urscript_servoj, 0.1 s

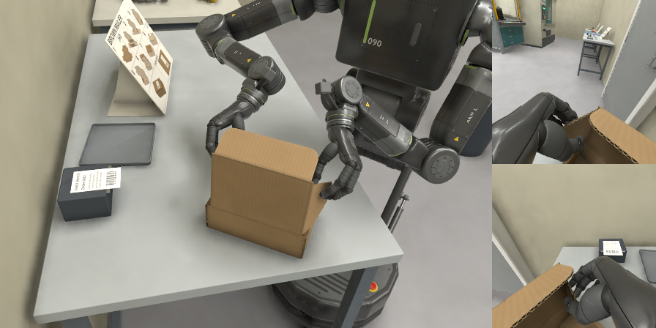R joints 48 51 -65 122 9 -77 132, 512 -186 985, 55 46 -70, 66 -75 3, 12, tips 17 36 123, 21 70 127, 5 57 126, -13 52 122, -27 55 109. L joints 27 -2 -51 110 -39 -110 117, 469 27 982, 68 -20 -71, -32 -95 -3, 16, tips 15 -32 124, 21 -63 125, 4 -63 126, -13 -62 122, -27 -62 109. Torso joints 350. Base. Camera 1062 210 1551, -64 -40 -65, -56 83 4
servoj([0.8401, 0.8896, -1.1272, 2.1355, 0.1645, -1.3375, 2.3045]) # right
rq_move(223) # right
set_thumb([0.017, 0.036, 0.123]) # right
set_index([0.021, 0.070, 0.127]) # right
set_middle([0.005, 0.057, 0.126]) # right
set_ring([-0.013, 0.052, 0.122]) # right
set_little([-0.027, 0.055, 0.109]) # right
servoj([0.4729, -0.0300, -0.8940, 1.9132, -0.6814, -1.9207, 2.0460]) # left
rq_move(212) # left
set_thumb([0.015, -0.032, 0.124]) # left
set_index([0.021, -0.063, 0.125]) # left
set_middle([0.004, -0.063, 0.126]) # left
set_ring([-0.013, -0.062, 0.122]) # left
set_little([-0.027, -0.062, 0.109]) # left
set_torso([0.350])
set_base([0.000, 0.000, 0.0000])

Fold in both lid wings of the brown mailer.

servoj([0.8345, 0.8775, -1.1316, 2.1371, 0.1448, -1.3438, 2.3139]) # right
rq_move(224) # right
set_index([0.021, 0.069, 0.127]) # right
set_middle([0.005, 0.055, 0.125]) # right
set_ring([-0.013, 0.053, 0.121]) # right
servoj([0.5033, -0.0383, -0.9281, 1.8789, -0.6632, -1.9352, 2.0849]) # left
rq_move(216) # left
set_index([0.021, -0.062, 0.126]) # left
set_middle([0.004, -0.062, 0.125]) # left
set_little([-0.027, -0.064, 0.109]) # left
set_base([0.000, 0.000, 0.0001])
